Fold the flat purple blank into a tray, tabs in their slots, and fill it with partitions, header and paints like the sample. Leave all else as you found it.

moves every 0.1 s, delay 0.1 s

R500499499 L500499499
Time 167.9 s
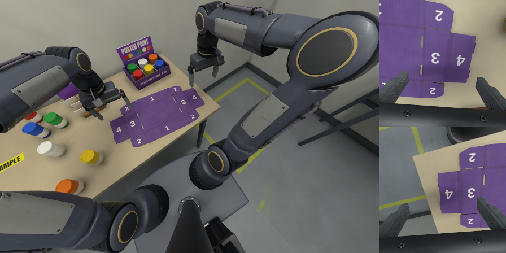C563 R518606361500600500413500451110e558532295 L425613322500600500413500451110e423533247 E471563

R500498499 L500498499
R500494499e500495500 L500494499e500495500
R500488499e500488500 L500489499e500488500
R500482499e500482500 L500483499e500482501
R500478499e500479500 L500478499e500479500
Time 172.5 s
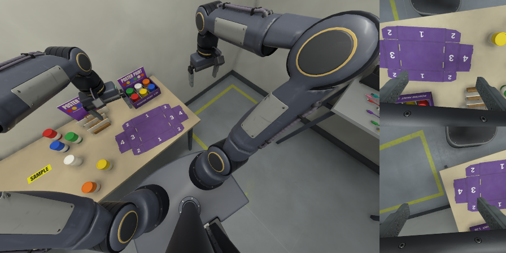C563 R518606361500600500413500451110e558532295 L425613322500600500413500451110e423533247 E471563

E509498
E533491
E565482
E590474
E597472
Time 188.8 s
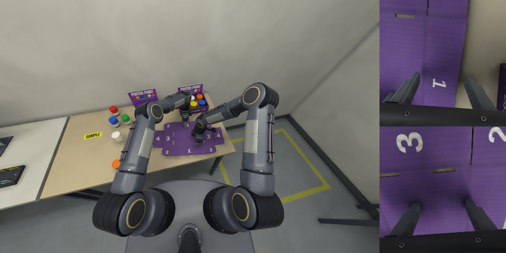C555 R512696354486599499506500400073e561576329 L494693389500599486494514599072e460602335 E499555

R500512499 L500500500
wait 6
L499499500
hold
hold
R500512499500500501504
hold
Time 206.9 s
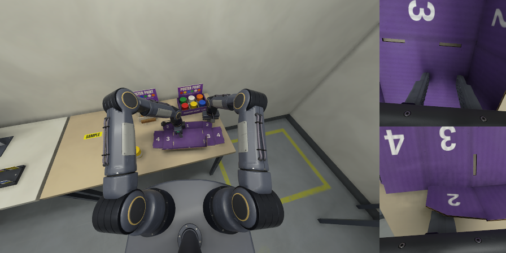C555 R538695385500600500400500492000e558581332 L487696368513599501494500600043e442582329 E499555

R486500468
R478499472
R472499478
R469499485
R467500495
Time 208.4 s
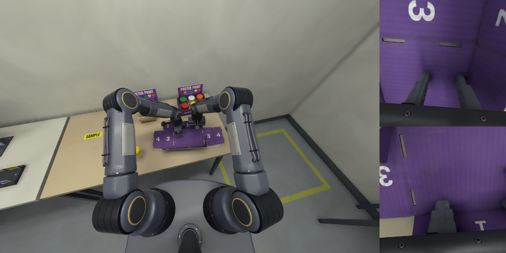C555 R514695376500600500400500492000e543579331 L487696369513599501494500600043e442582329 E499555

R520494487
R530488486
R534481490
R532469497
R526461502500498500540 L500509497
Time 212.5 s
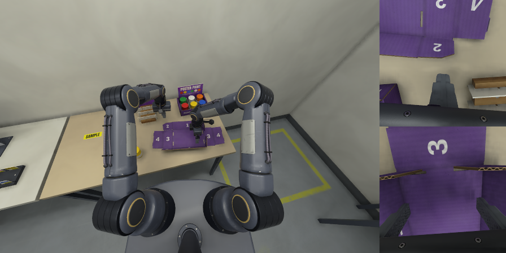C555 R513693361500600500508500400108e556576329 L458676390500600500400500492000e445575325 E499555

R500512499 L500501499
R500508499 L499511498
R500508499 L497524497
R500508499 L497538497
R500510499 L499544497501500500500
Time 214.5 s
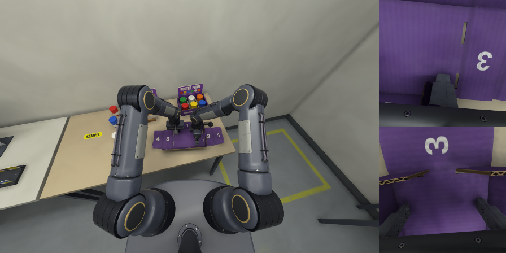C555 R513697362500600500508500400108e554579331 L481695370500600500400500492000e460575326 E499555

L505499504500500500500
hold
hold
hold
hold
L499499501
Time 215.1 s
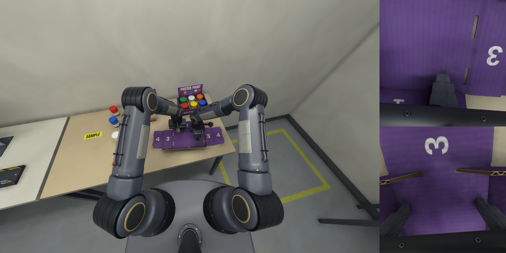C555 R513697362500600500509500400108e554579331 L482695371500600500400500492000e461576326 E499555

L498499501
L498499501
hold
hold
L490496492
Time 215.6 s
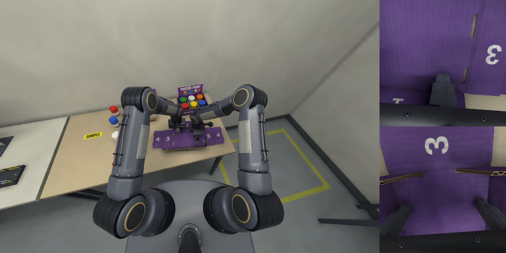C555 R513697362500600500509500400108e554579331 L481695371500600500400500492000e461576326 E499555

L480490485
L469481486
L464472492
L468462493
L477458487
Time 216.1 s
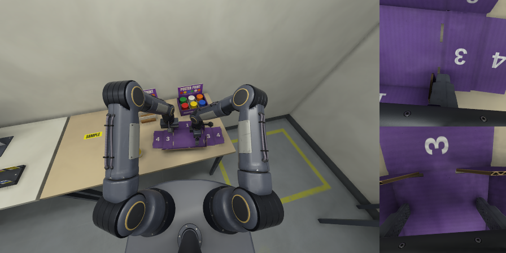C555 R513697362500600500509500400108e555579331 L468684366500600501400500492000e450564320 E499555

L487471469
L493488452
L496499444
L497501443
L496502443
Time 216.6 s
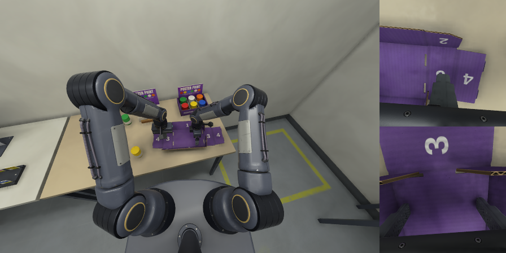C555 R513697362500600500509500400108e554579331 L463677344500600501400500492000e447550308 E499555

L496504445
L497520458
L498537475
L499543493
L499539507
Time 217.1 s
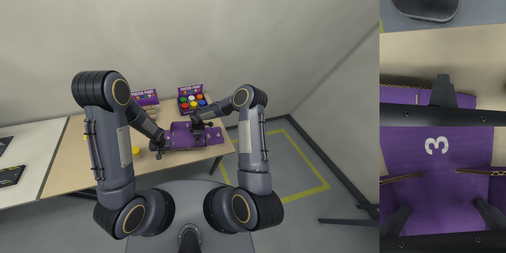C555 R513697362500600500509500400108e554579331 L462689326500600500400500492000e454554312 E499555

L497523521
L496509529
L499500534
L503499535
L510499532
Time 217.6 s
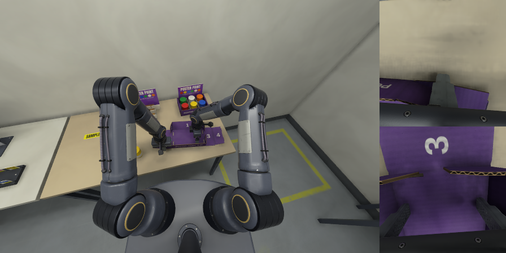C555 R513697362500600500509500400108e555579331 L461695340500600500400500492000e451562319 E499555

L516499529
L523499525
L527500519e513508505
L532500510e518506503
L533500501e521503500
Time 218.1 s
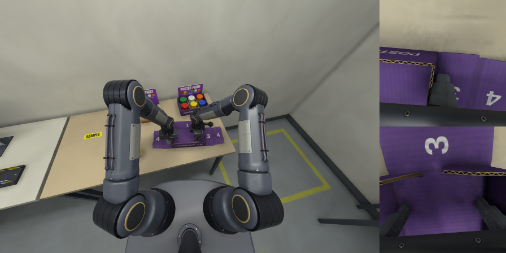C555 R513696362500600500509500400108e555579331 L473695352500600500400500492000e456566321 E499555

L531499493
L526500488
L515500490
hold
hold
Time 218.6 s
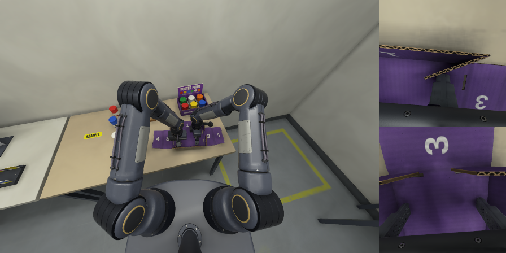C555 R513696362500600500509500400108e554579331 L484695348500600500400500492000e465566320 E499555

hold
L489496506
L477490511
L466481508
L462472501
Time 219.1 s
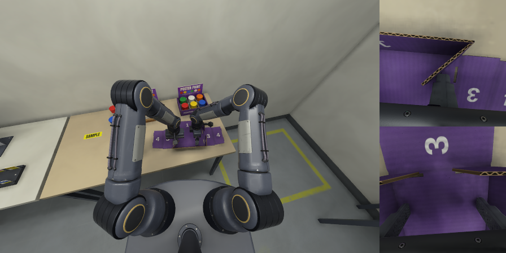C555 R513696362500600500509500400108e554579331 L476691351500600500400500492000e457563319 E499555

L463463497
L465461497500500499500
L461478503500500498500
L451497509500500497500
L445510513500500496500
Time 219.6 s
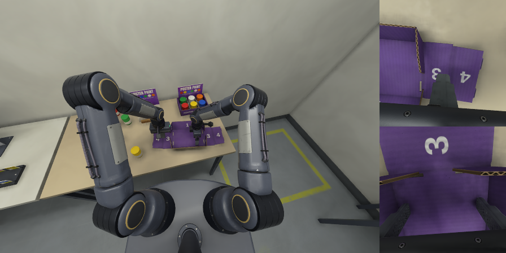C555 R513696362500600500509500400108e554579331 L455679353503600501400503492000e438555311 E499555

L447511513500500496500
L455509511500500497500
L465507508501500497500
L481504504
hold
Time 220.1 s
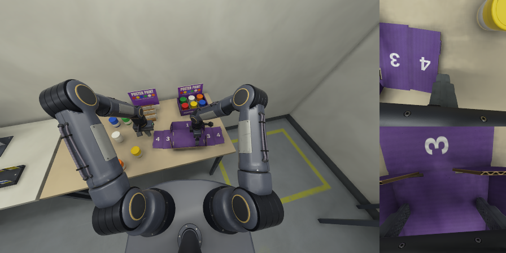C555 R513696362500600500509500400108e555579331 L434683357509600501401509492000e422561311 E499555

hold
L500500500
L500500500
L501507499
L502519498
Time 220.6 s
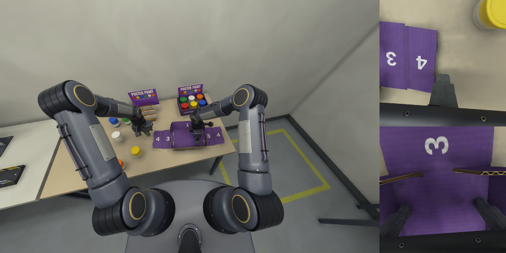C555 R513696362500600500509500400108e555579331 L434685358509600501401509493000e422562312 E499555

L504529497499499500500
L508532497499499499500
L511523497500500492500
L513506498501500483500
L513492500502500476540
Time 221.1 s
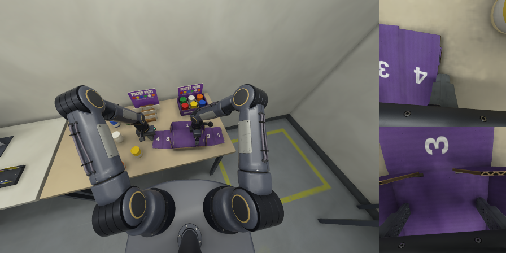C555 R513696362500600500509500400108e555579331 L437696356520598501402520492000e415572315 E499555

L517486500502500473540
L521481501502500478540
L524474502502501487540
L528470504501501495537
L525469506
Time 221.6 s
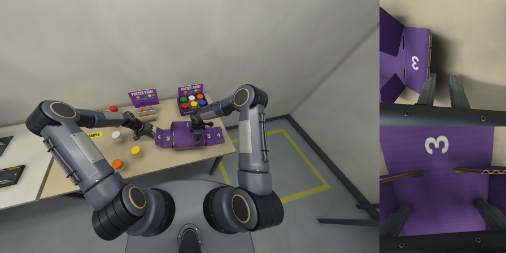C555 R514696362500600500509500400108e555579331 L446685358547588504412547493035e402574307 E499555

L526472508500500501500
L527475511500500502500
L528480513500500503500
L530486513500499505500
L533493512501499505500
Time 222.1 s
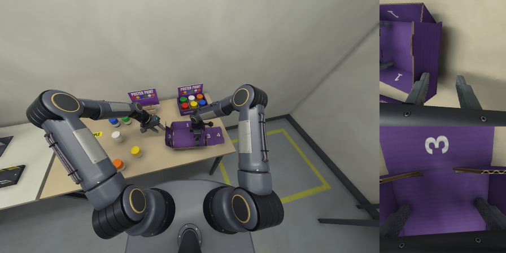C555 R513696362500600500509500400108e555579331 L459674363543590503410543493043e413566310 E499555

R500510499 L534501511503498503500
L529509510507497502500
L521515509512495501500
R500503499 L512514506512495501500
R500490499 L504508502507496501500
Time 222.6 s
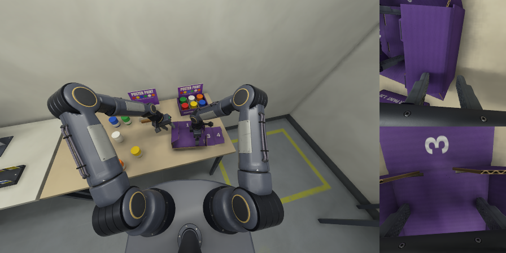C555 R513696362500600500509500400108e555579331 L472678368539590517409541493044e421566314 E499555

R501472499
R501453499e515472485
R509449499
R523460500 L499502498
R533473502
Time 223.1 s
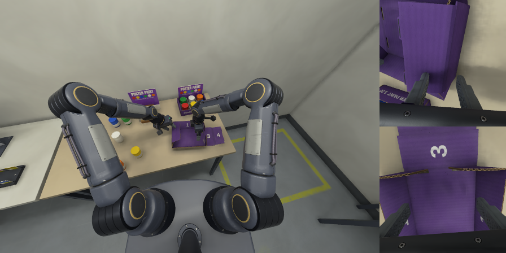C555 R518677362500600501508501400108e563567323 L472678368539590521409541492044e422565314 E499555

R536487502
R528496501
R513500500
hold
hold
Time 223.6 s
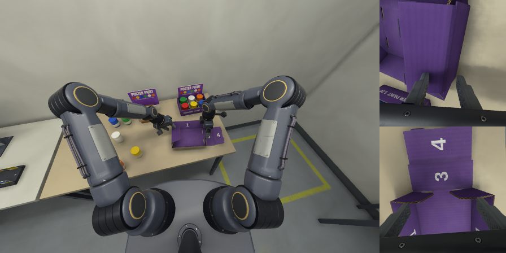C555 R528674363500600501508501400108e570564320 L472678368539590521409541492044e421565314 E499555

hold
R500507500500501501500
R500513501500502501490
R501514500
R500509500500501500473
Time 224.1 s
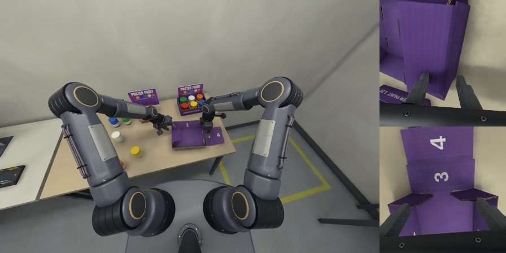C555 R528679363499600500507500400093e570567321 L472678368539590521409541492044e421565313 E499555

R500506499
R500505499500500500482
R500505498
R500505499500500500487
R500506498
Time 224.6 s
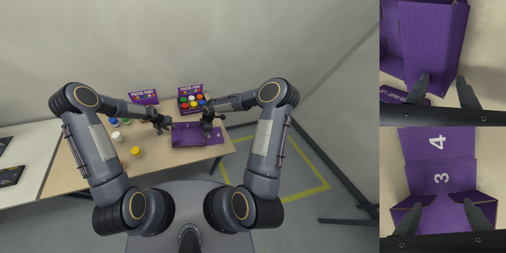C555 R528681363499600500506500400054e569568323 L472678368539590521409541492044e422566314 E499555

R500506499500500500489
R500507498
R500507499
R500509498
R500510498 L501502498501500501500
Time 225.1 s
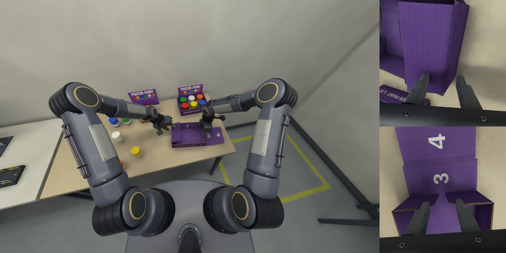C555 R528682363499600501506501400041e569569323 L472679368538590521409541492044e422566314 E499555

R500510498 L507507501507498503500
L513513503514495507500
R501510498 L514513503516495512500
L510510501515496517500
L504509500514497520500
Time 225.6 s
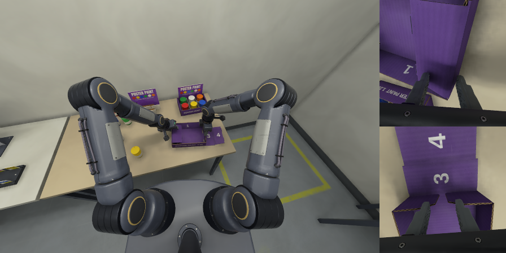C555 R528682364499600501506501400040e569569324 L476683370523588541404528493044e445560317 E499555

L502512499515497522500
L498517499516498523500
L493520499515499523460
L488516500512500519460
L485512497507500515460
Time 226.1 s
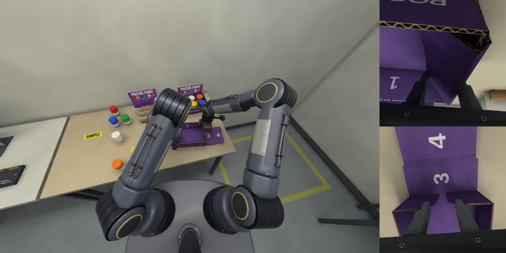C555 R527682364499600501506501400040e568569324 L474689370490575565401492494039e496572309 E499555

L486509496503499509500
L490507496500499505490
L493505496499499503490
L495504497498499503490
L496503497498498503490
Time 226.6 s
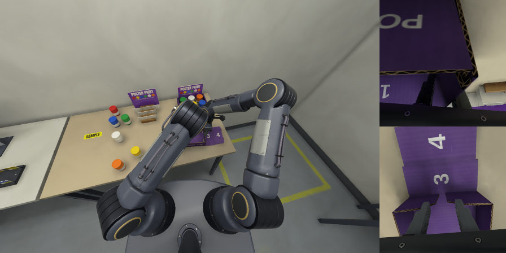C555 R528682364499600501506501400040e568569324 L472690370487573567401488494028e502576308 E499555

L494504497499499503490
L494504497499499502490
L495504497499499502490
L497503497499499502490
L497503497499499503490
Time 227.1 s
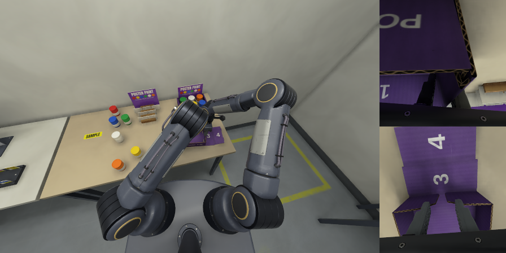C555 R528682363499600500506500400039e568569324 L472691369487573567401488494022e502576308 E499555

L497503497498499502490
L498503497499499502490
L498503497499499502490
L498503497499499503491
L500502498499499502492
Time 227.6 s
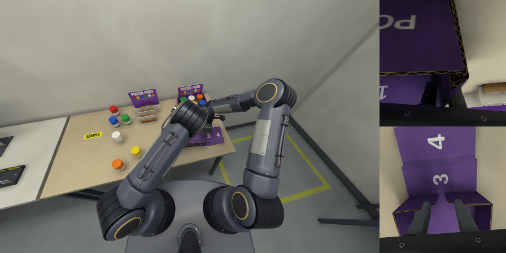C555 R528682363499600500506500400039e569569324 L471691369487574566401488494014e502576308 E499555

L500502498499499502493
L500502498499499502496
L500502498499500502506
hold
L500506498
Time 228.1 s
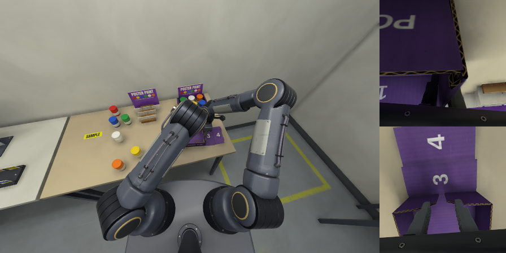C555 R528682363499600500506500400038e569569324 L471691369486574566401487493014e502576308 E499555

L499511498
L499516498
L498519498499499502506
L498519498
hold
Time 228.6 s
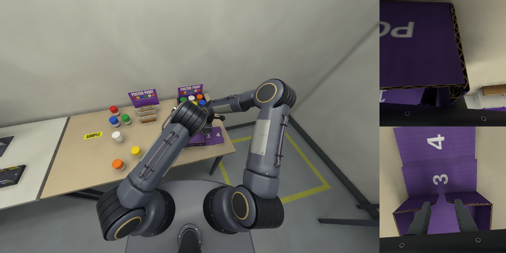C555 R528683364499600500506500400038e568570325 L471693370487575565401488493015e501578310 E499555

R500500501 L500499501501500500500
hold
hold
L499501499502500502506
L499501498
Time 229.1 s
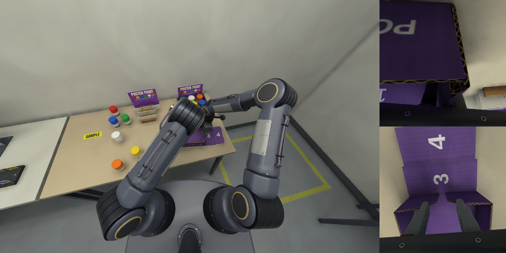C555 R528682364499600500506500400043e569569323 L471692369487575565401489494014e500576309 E499555

hold
L499501498501500501506
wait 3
R499504498500500499495
R499506498500499499491
R499508498
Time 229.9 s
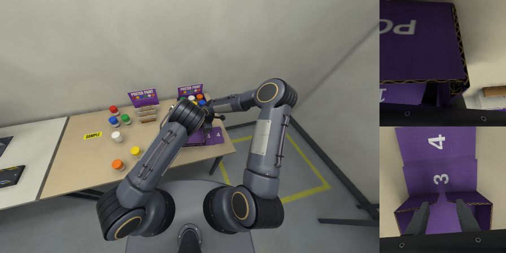C555 R528682364500600500506500400043e568569323 L471692369487575565401489493013e500576309 E499555

R500509498
R501508499
R501509499
hold
hold
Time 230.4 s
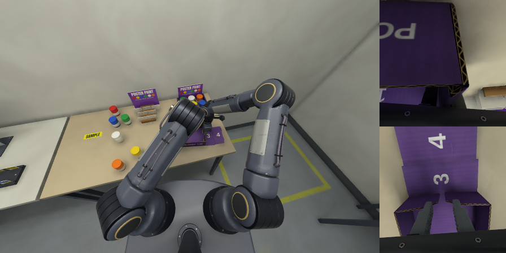C555 R528683364500600500507500400031e568570324 L471692369488575565401489494013e500576310 E499555

hold
L499503497502500503500
L498504496503500505500
L498506496
L498508496
L498510496
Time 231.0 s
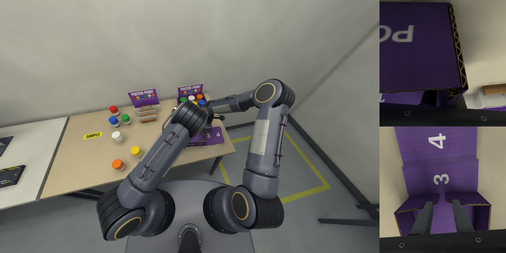C555 R528683364500600500507500400031e568570325 L471692369486574566401487494014e502578309 E499555

L498511496
L498512496
L498512496501500502506
L498513496
L497514496
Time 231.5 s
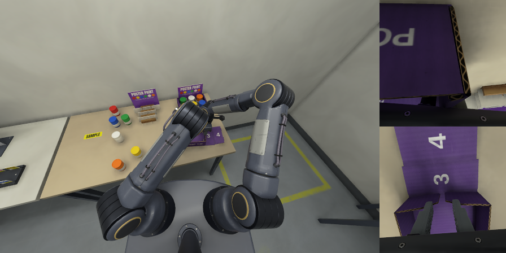C555 R528683364500600501507501400031e568570325 L471693370486574566401487493015e502578309 E499555

hold
hold
hold
hold
hold
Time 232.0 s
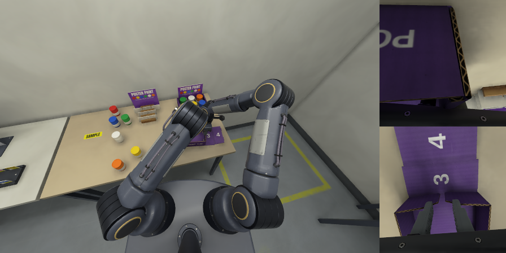C555 R528683364500600501507501400031e568570325 L471693370486574566401487493015e502578309 E499555

hold
L497513497502500503515
L497514497
hold
L497514497502500502500
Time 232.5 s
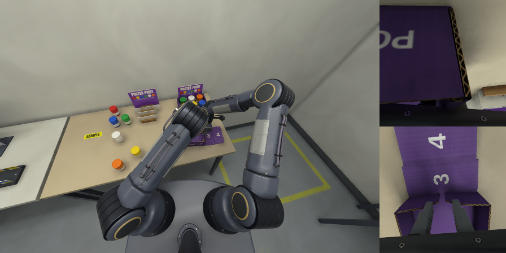C555 R528683364500600501507501400031e568570325 L471693370485574566401486494015e502579309 E499555

hold
hold
hold
hold
hold
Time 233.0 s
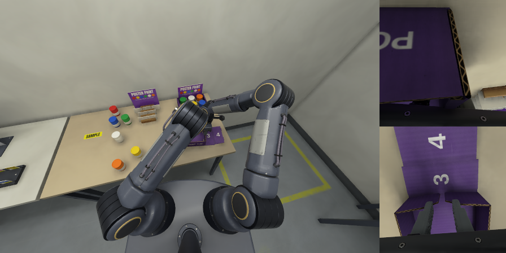C555 R528683364500600500507500400030e567570325 L471694369485575564401485494030e502578309 E499555

R493506498 L500507498505500493500
R487504497 L503502498506500487470
R486497497 L501501498506499489500
R495489498500500500470
R505481499500502500500
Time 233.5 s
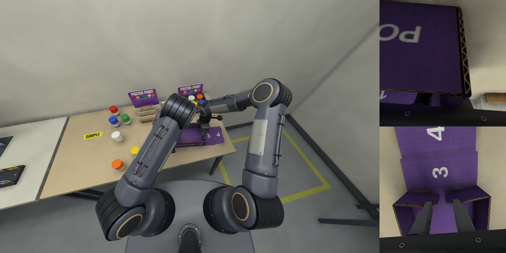C555 R524681363500600500507500400034e566568323 L472693368494575566400499493014e493574313 E499555

R511479499500505500500
R515486500499516501500
R518495500499526501500
R520499501499531501500
R521501501499532502500
